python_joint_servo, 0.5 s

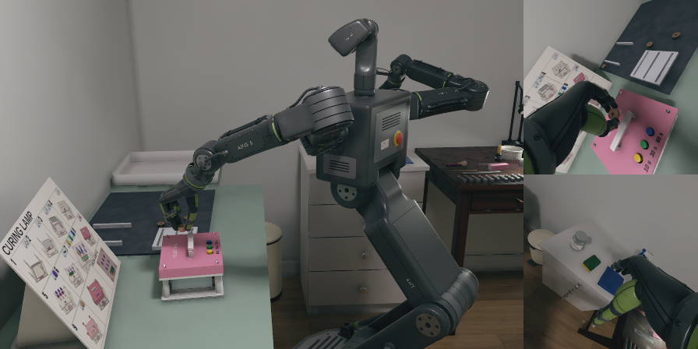R joints 85 130 -64 125 82 -76 39, 219 -565 258, 2 -1 -100, 74 -67 2, 96, tips 15 -12 123, 21 106 124, 4 106 125, -13 107 122, -28 104 102. L joints 56 135 -81 120 108 -28 -8, 225 555 147, 1 0 -100, -98 -20 -1, 16, tips 14 -30 124, 24 -62 126, 6 -61 125, -10 -43 56, -22 -42 51. Torso joints 382. Base. Camera -670 1340 661, 60 -74 -31, -78 -62 -2
right.servo_j([1.482, 2.271, -1.119, 2.176, 1.433, -1.324, 0.681])
right.gripper.move(0.096)
right.move_thumb(0.015, -0.012, 0.123)
right.move_index(0.021, 0.106, 0.124)
right.move_middle(0.004, 0.106, 0.125)
right.move_ring(-0.013, 0.107, 0.122)
right.move_little(-0.028, 0.104, 0.102)
left.servo_j([0.982, 2.356, -1.408, 2.101, 1.891, -0.492, -0.132])
left.gripper.move(0.016)
left.move_thumb(0.014, -0.030, 0.124)
left.move_index(0.024, -0.062, 0.126)
left.move_middle(0.006, -0.061, 0.125)
left.move_ring(-0.010, -0.043, 0.056)
left.move_little(-0.022, -0.042, 0.051)
torso.move(0.382)
base.move(0.000, 0.000, 0.000)

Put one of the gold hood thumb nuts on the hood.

right.servo_j([1.480, 2.268, -1.118, 2.175, 1.430, -1.324, 0.684])
left.servo_j([1.412, 2.471, -1.569, 1.883, 2.231, -1.075, -1.089])
left.gripper.move(0.002)
left.move_thumb(0.015, -0.047, 0.119)
left.move_index(0.023, -0.052, 0.123)
left.move_middle(0.006, -0.054, 0.122)
left.move_ring(-0.011, -0.042, 0.056)
